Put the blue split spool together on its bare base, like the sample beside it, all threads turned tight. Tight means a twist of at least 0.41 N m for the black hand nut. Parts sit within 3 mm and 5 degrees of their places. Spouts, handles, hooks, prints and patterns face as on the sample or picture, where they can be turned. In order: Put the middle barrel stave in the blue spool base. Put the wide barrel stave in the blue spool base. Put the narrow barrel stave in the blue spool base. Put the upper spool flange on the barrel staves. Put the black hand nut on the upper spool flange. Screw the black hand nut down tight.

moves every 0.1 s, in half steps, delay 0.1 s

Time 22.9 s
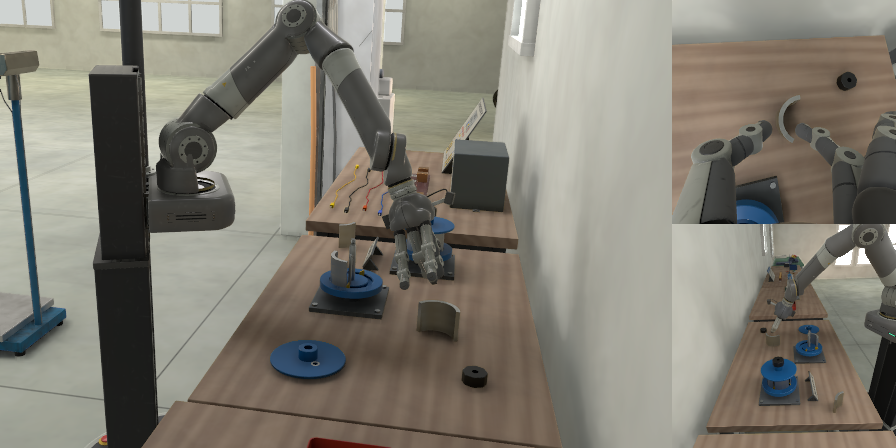C518 R559638599539588472459489409031t500472676i530622659m500526678r470623659e480515678

R517526489506512496500
R508514495
R502504498
hold
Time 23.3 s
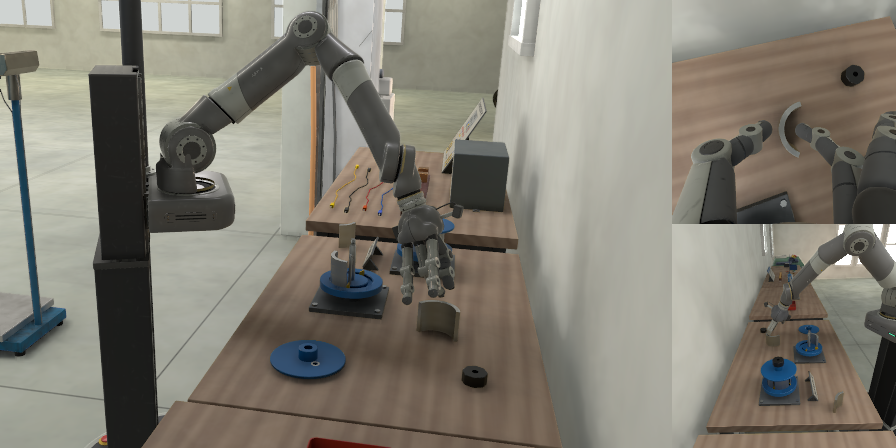C518 R563643597539588473451494413031t500472676i530622659m500526678r470623659e486521676

hold
R500508500
R502516500502500500500
R502528500502502502500
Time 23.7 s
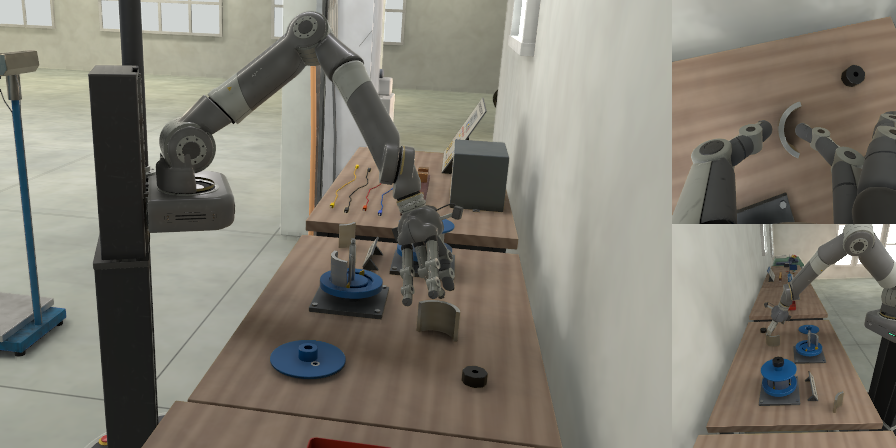C518 R563644597539588473452495413031t500472676i530622659m500526678r470623659e487521676

R502536500
R502536502
R500532500t500504500i500502498m500495500r500502498
R500522500t500505500
